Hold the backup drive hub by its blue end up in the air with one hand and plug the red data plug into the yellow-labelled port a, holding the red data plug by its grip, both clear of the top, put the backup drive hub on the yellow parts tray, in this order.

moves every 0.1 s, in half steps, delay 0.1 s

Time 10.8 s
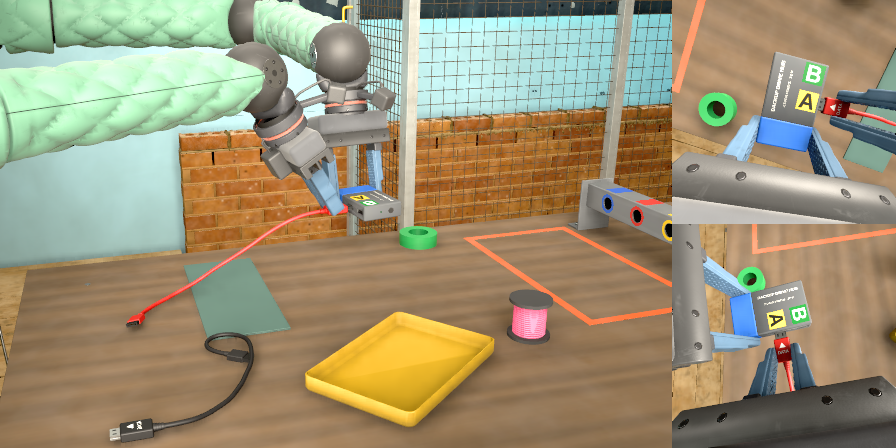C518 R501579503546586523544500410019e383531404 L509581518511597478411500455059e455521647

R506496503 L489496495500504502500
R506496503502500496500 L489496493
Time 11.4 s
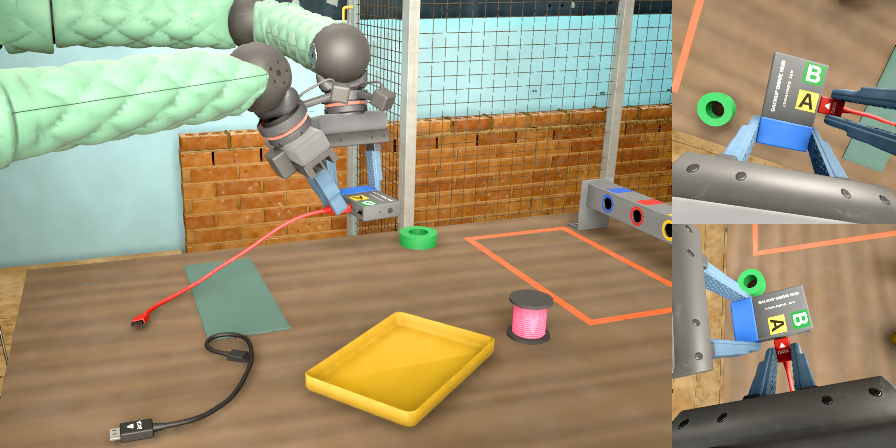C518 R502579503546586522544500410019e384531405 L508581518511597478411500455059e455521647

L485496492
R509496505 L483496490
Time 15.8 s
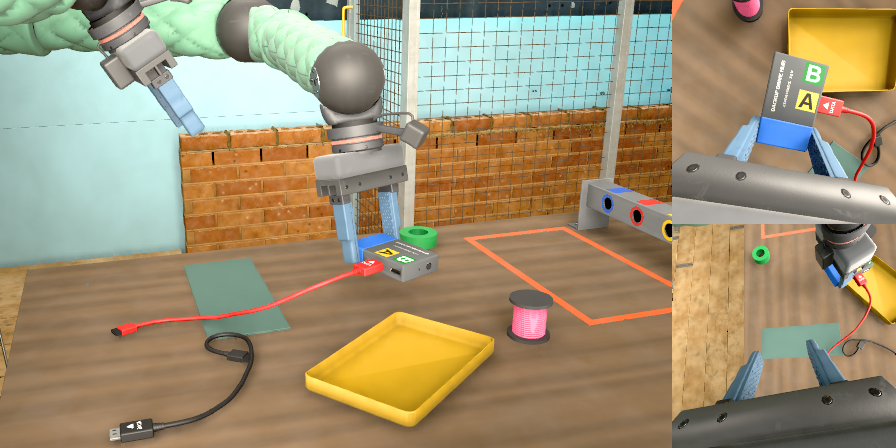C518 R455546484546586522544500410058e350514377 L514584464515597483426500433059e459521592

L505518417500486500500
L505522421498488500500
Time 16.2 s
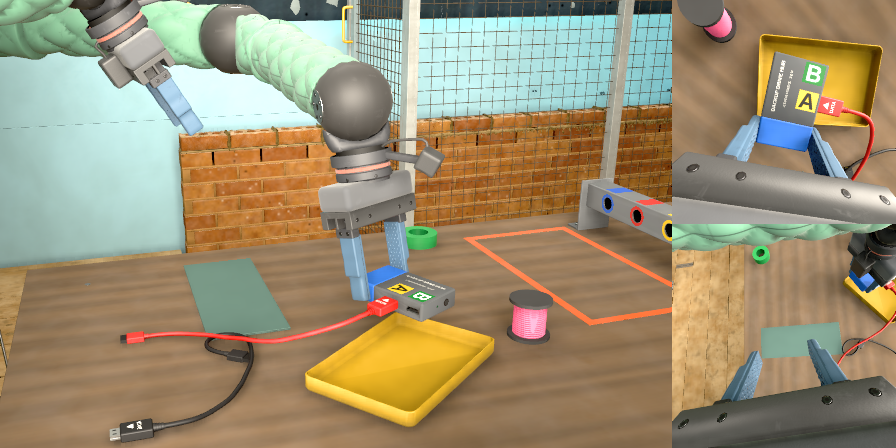C518 R455546484546586522544500410061e350515377 L516589447516597484433499426059e454525572

L503518453500492498500e468520409
L501510472e475512434
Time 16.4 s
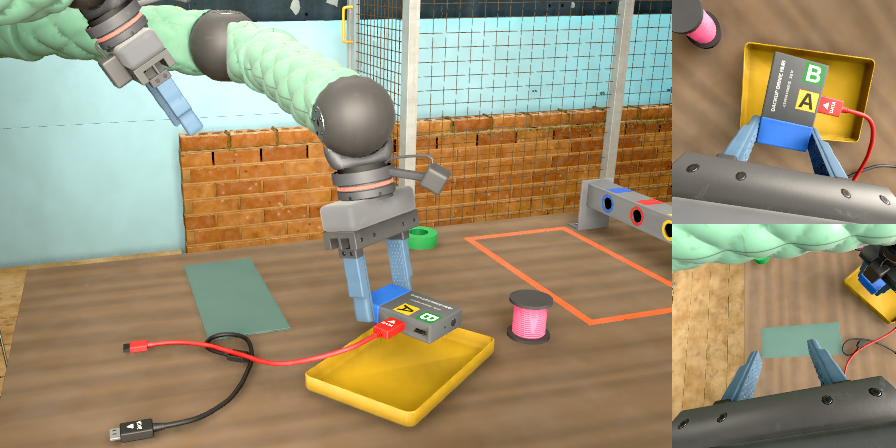C518 R455546484546586522544500410061e350515377 L516591442517597485434500425059e453526567

L501500490e483510456
L498496500
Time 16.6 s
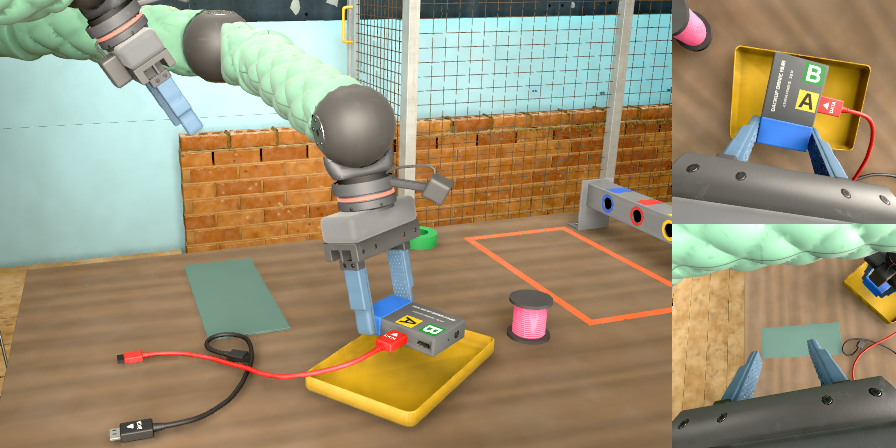C518 R455546485546586523544500410061e350515377 L516593439517597485435500424059e451526562

L498496504
hold
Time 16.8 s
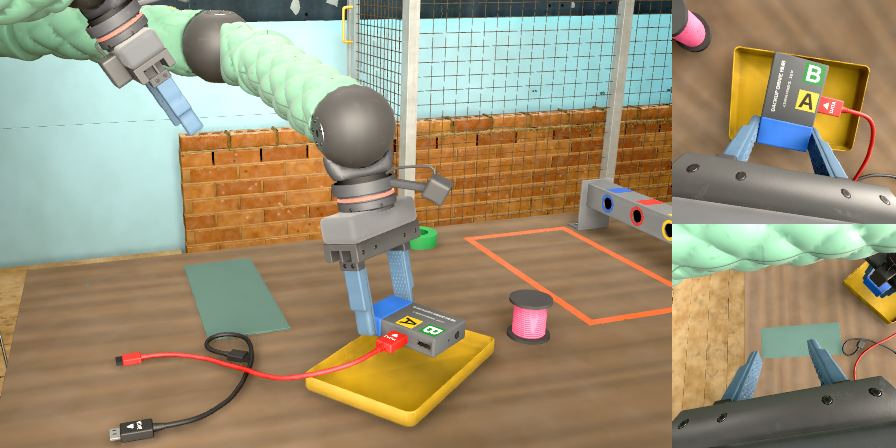C518 R455546485546586522544500410061e350514377 L516592439517597485435500424059e451526562

L498496502
hold
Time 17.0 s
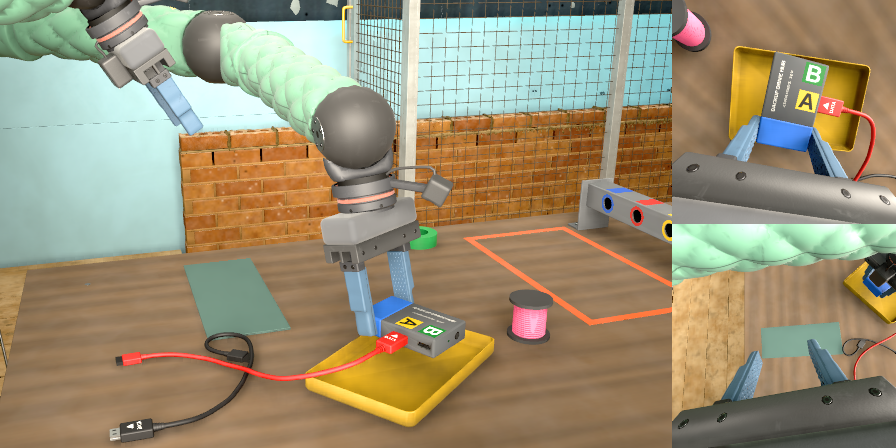C518 R455546485546586522544500410061e350515377 L516593439517597485435500424059e451526562

R500496504
R501496506
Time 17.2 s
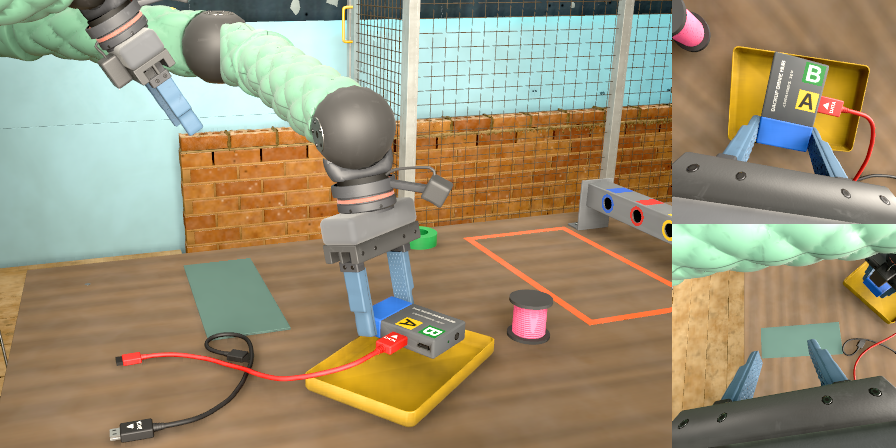C518 R455546485546586523544500410061e350515377 L516593439517597485435500424059e451526562

hold
hold
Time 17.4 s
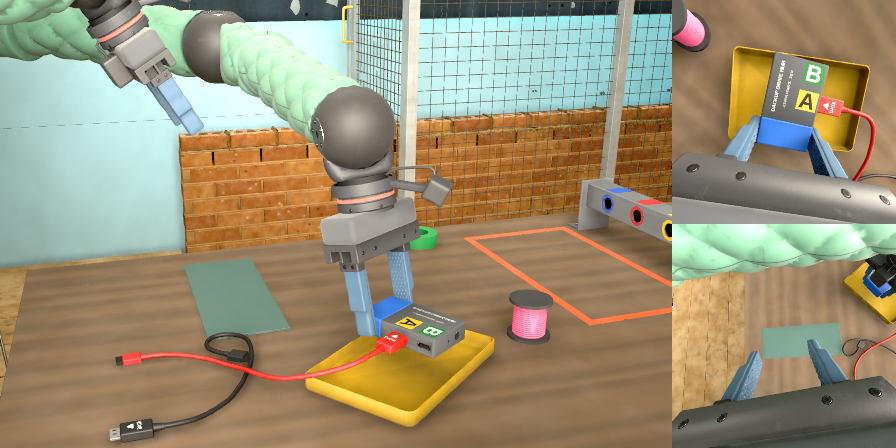C518 R455546485546586523544500410061e350515377 L516593439517597485435500424059e451526562

hold
L498502504
L498508504500498498500
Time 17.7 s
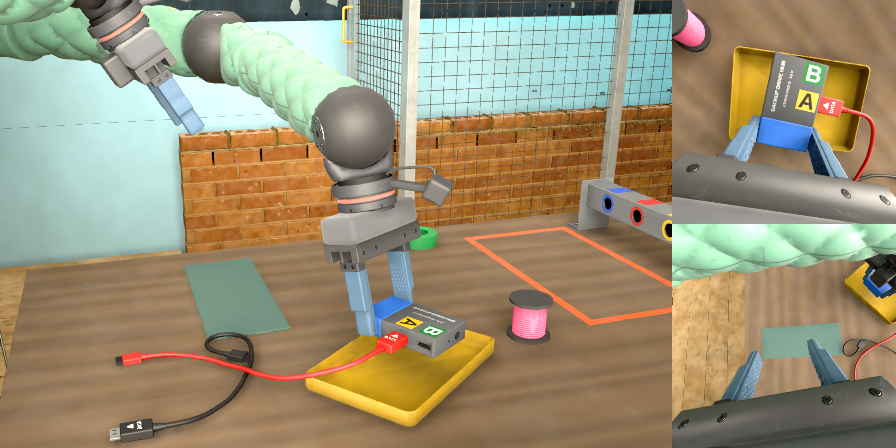C518 R455546485546586522544500410061e350515377 L516593439517597485435500424059e451526562

L499518506
L498524504
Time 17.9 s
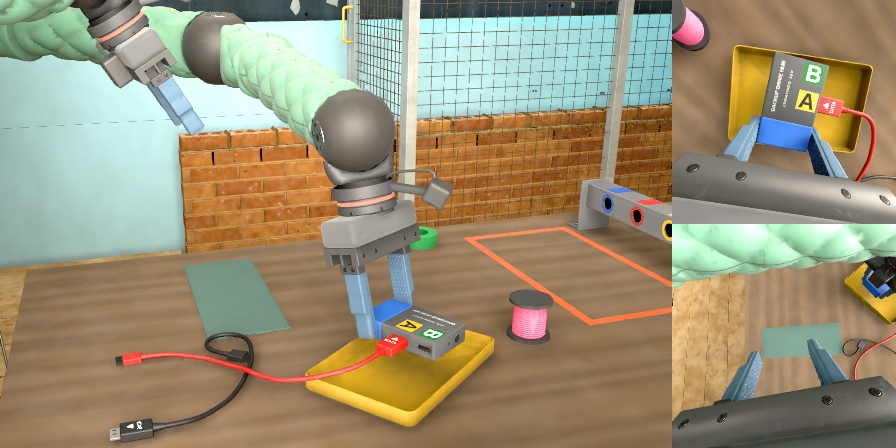C518 R455546485546586523544500410061e350515377 L516594439518597485436500423059e451527562

L498524504
L498518504
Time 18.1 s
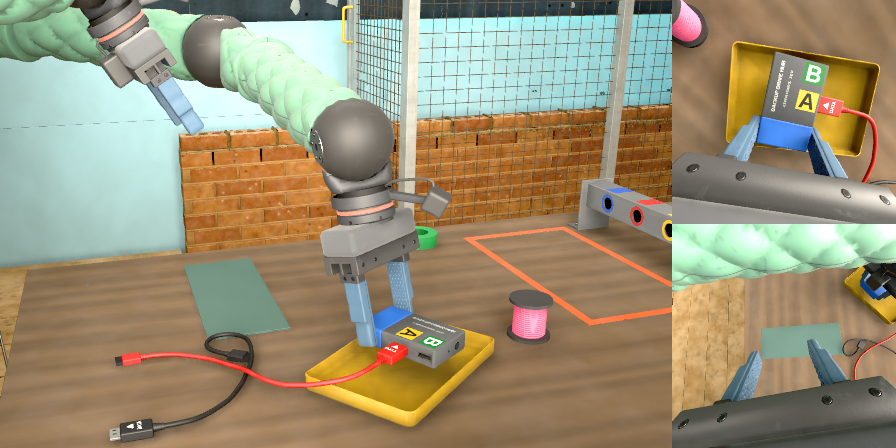C518 R455546485546586522544500410061e350515377 L517597440518597485436501423059e451528562

L498510504
L498506502498500500510
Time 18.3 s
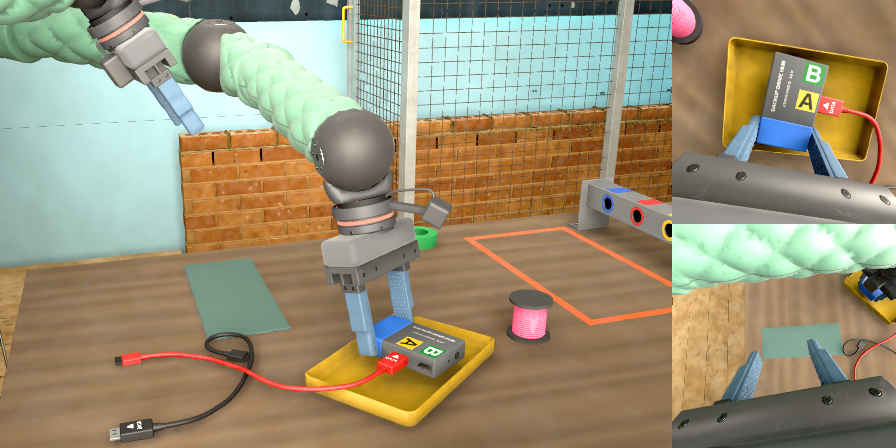C518 R455546485546586523544500410061e350515377 L517600440518597485436500423059e450530562

L498500502498500500507
hold
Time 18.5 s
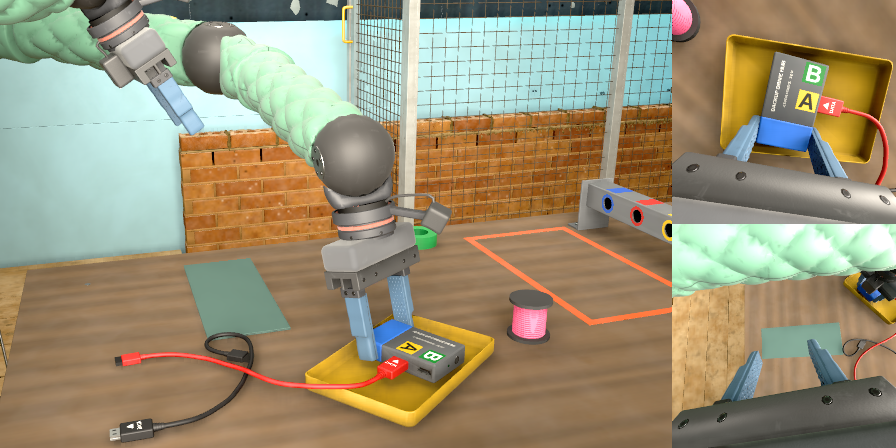C518 R455546485546586522544500410061e350515377 L517600440518597485436500423059e450531562

hold
hold
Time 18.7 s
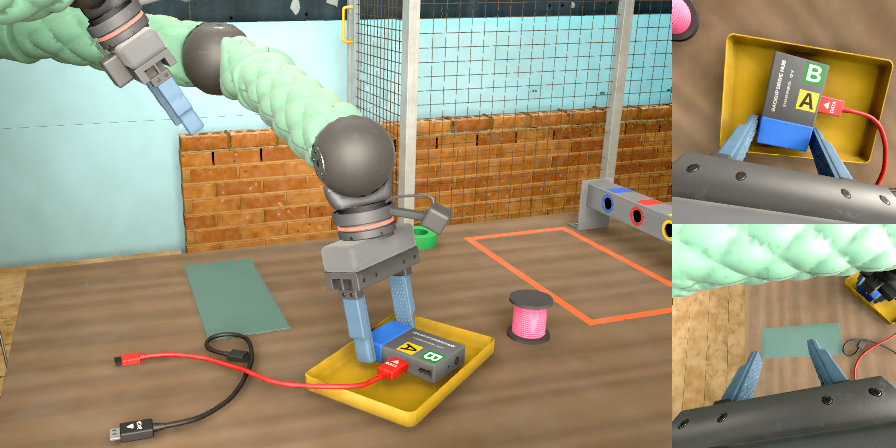C518 R455546485546586522544500410061e350515377 L517601440518597485436500423066e450531562

hold
L496488502
L496478502500500498504
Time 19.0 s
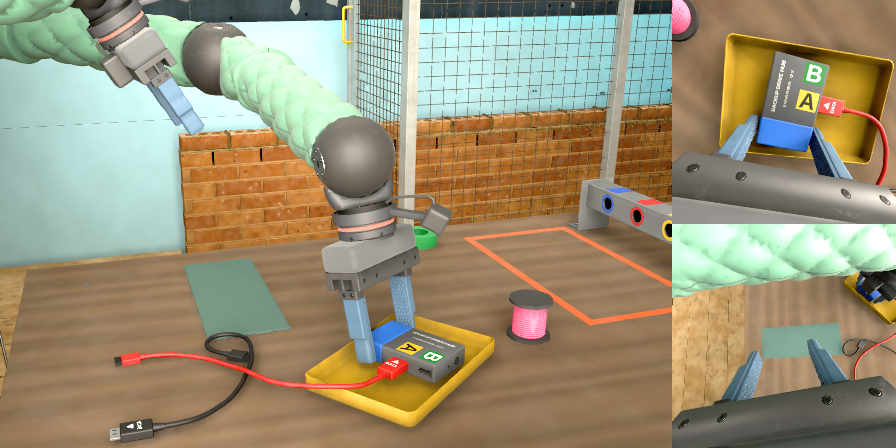C518 R455546485546586523544500410061e350515377 L517600440518597485436500423066e450531562

L494462505
L491446509500500500510
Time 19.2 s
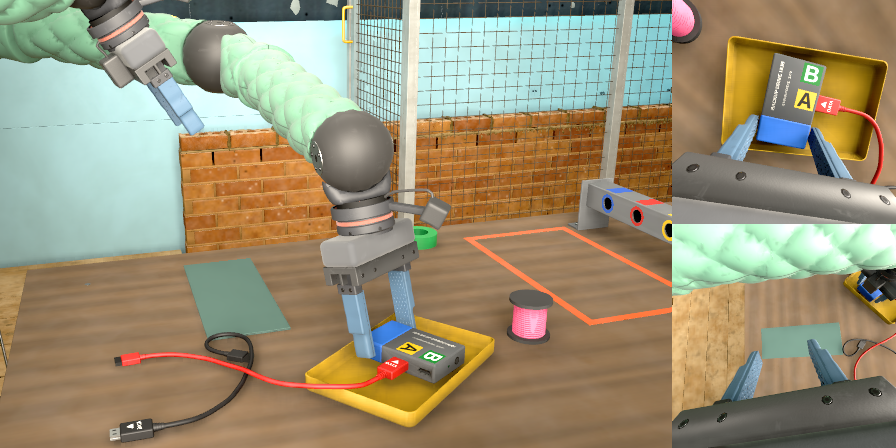C518 R455546485546586523544500410061e350515377 L516597440519597485436500423070e451529563

L482430516e504472500
L474420523500500500505e508466515
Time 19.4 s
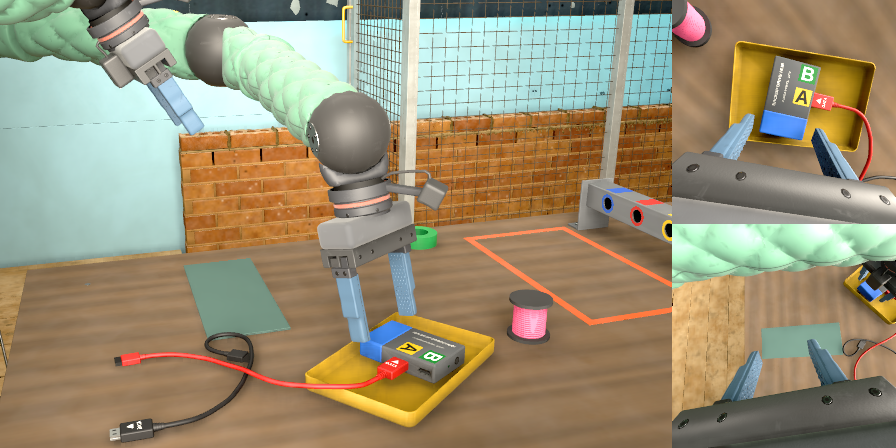C518 R455546485546586523544500410061e350515377 L515591441518597485436500423076e452525566

L467412528e511462523
L467420530e508472521
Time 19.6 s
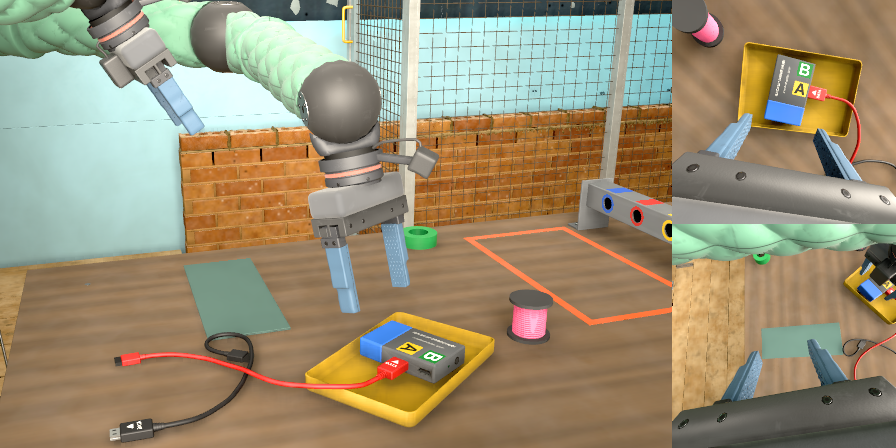C518 R455546485546586523544500410061e350515377 L513584443519597485436500423081e453522568

L473438525e505478511
L482458518
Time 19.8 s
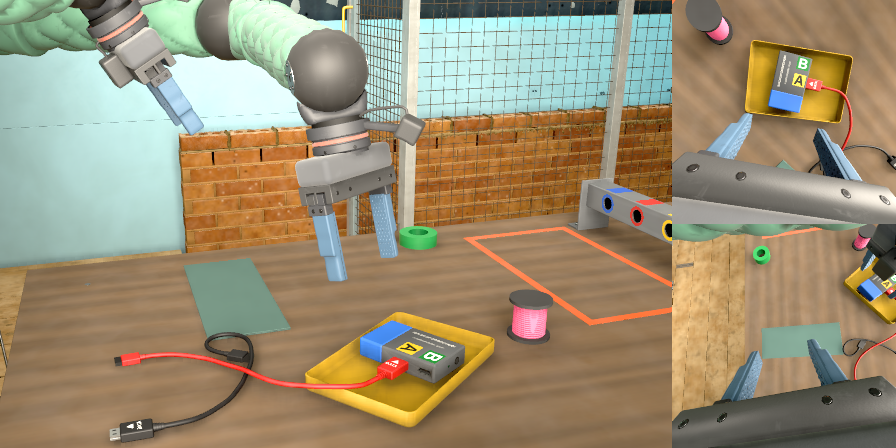C518 R455546485546586522544500410061e350514377 L509575446519597484436500423081e455516575

L491482509
L496490504500500502503
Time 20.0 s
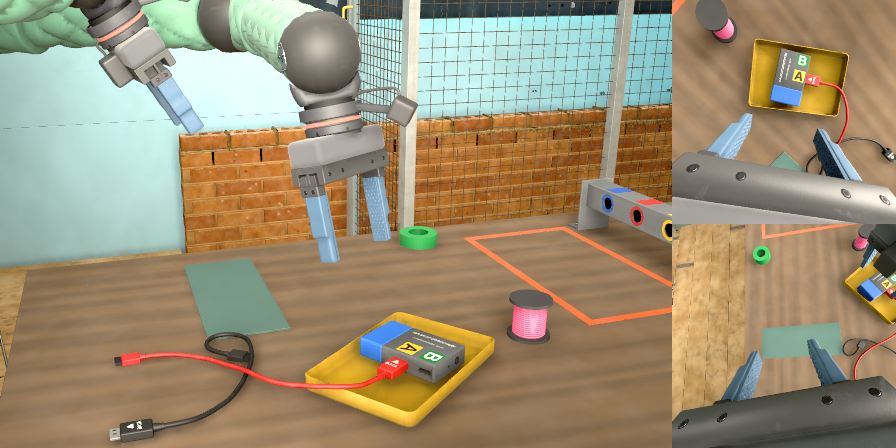C518 R455546485546586522544500410061e350515377 L508573447519597485436500423081e455515575

hold
hold
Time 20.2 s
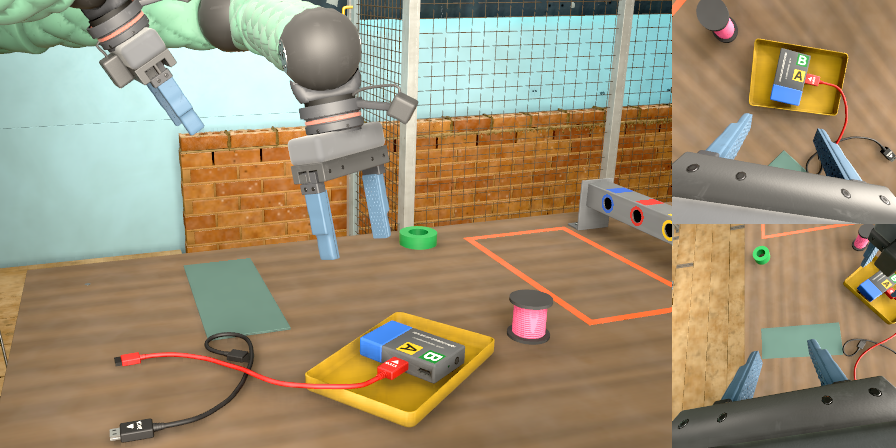C518 R455546485546586523544500410061e350515377 L508573447518597485436500423084e455515576

hold
L498496502
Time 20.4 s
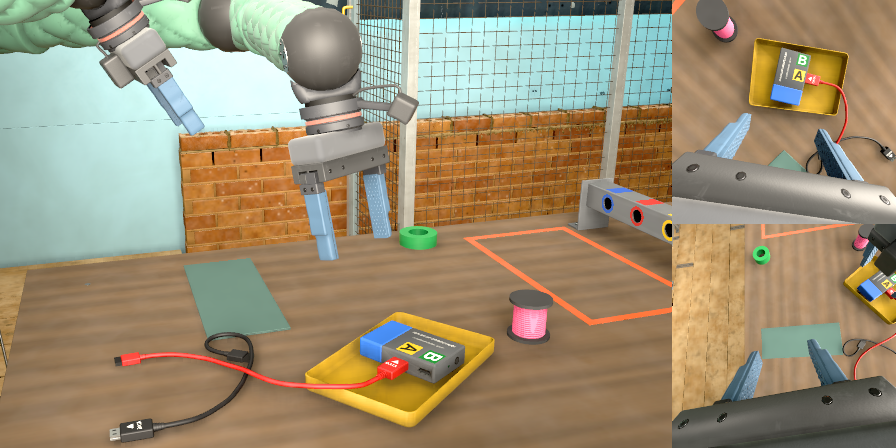C518 R455546485546586523544500410061e350515377 L508573447518597485436500423084e455515576

hold
hold
hold
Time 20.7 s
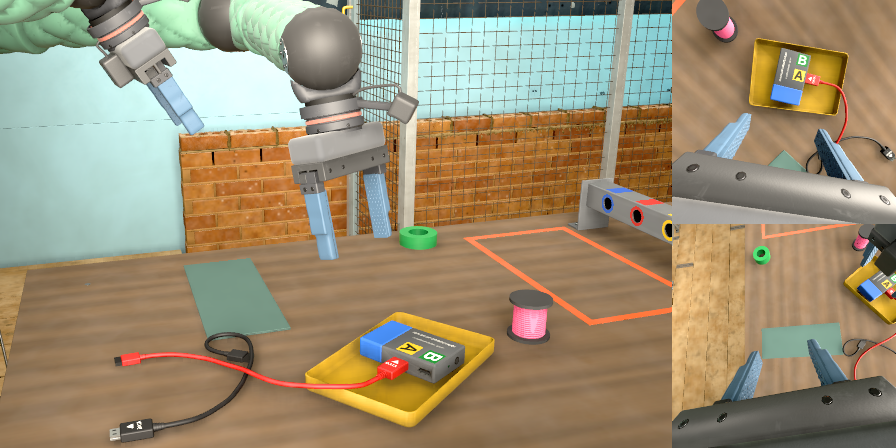C518 R455546485546586523544500410061e350515377 L508573447518597485436500423084e455515576

hold
L498496504
L499496506
L499496506
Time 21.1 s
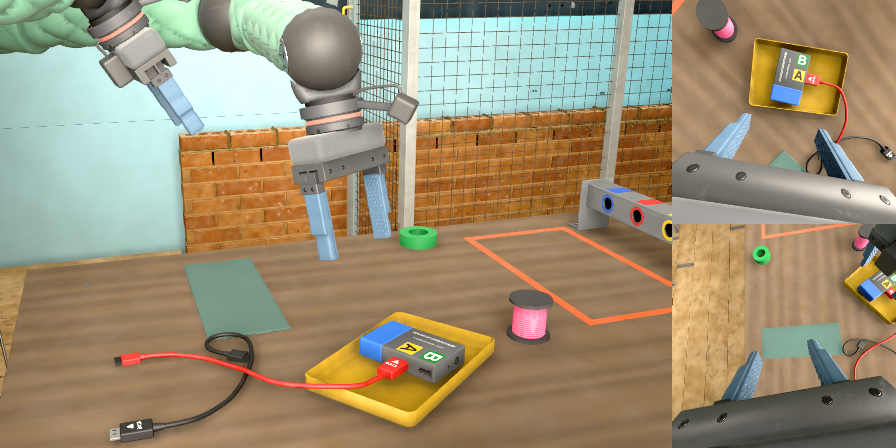C518 R455546485546586523544500410061e350515377 L508573447518597485436500423084e455515576

hold
hold
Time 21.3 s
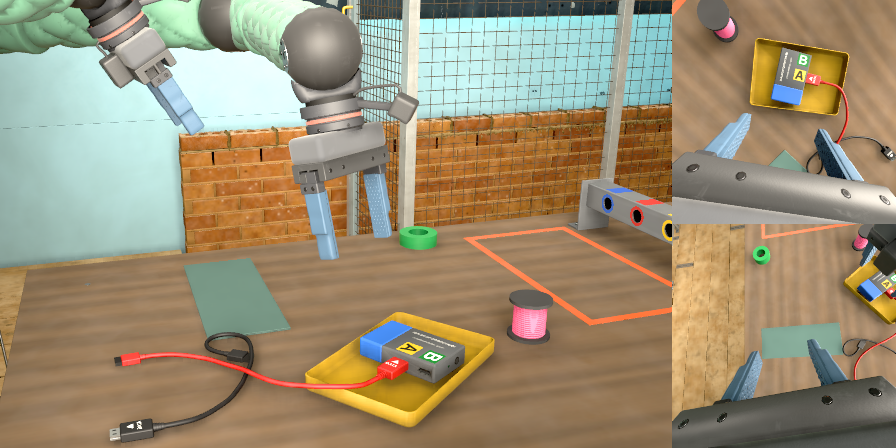C518 R455546485546586522544500410061e350515377 L508573447518597485436500423084e456515576

hold
hold
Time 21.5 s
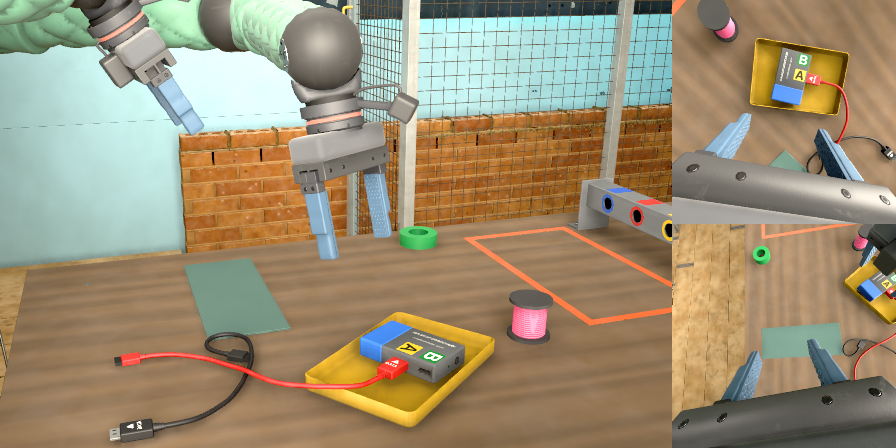C518 R455546485546586522544500410061e350515377 L508573447518597485436500423084e456515576

hold
hold
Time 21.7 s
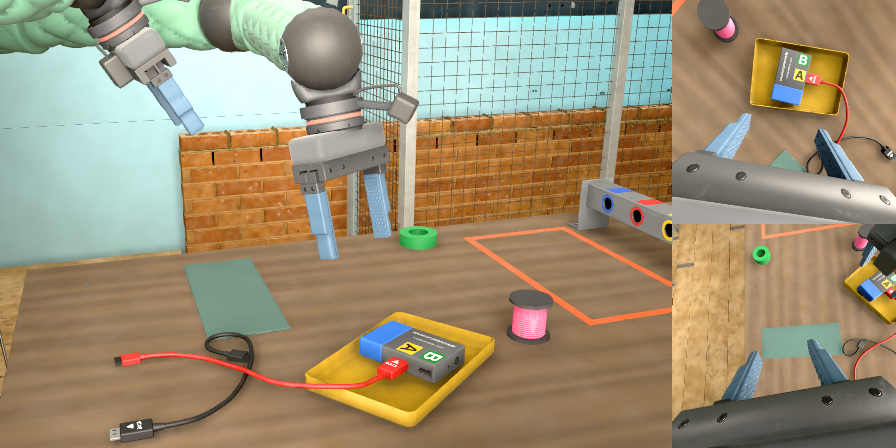C518 R455546485546586523544500410061e350515377 L508573447518597485436500423084e456515576

hold
hold
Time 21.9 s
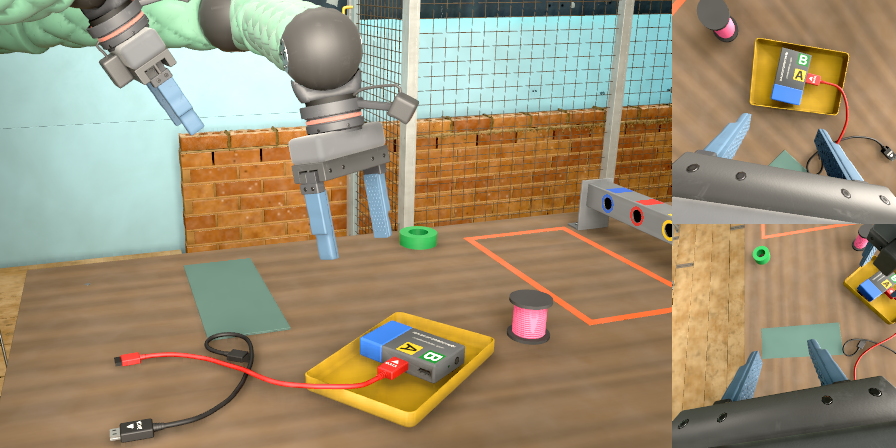C518 R455546485546586522544500410061e350515377 L508573447518597485436500423084e456515576

hold
hold
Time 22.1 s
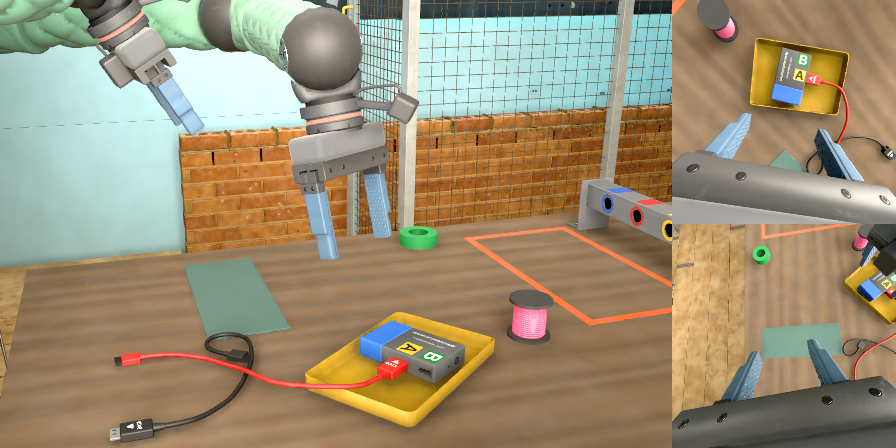C518 R455546485546586522544500410061e350515377 L508573447518597485436500423084e456515576

done
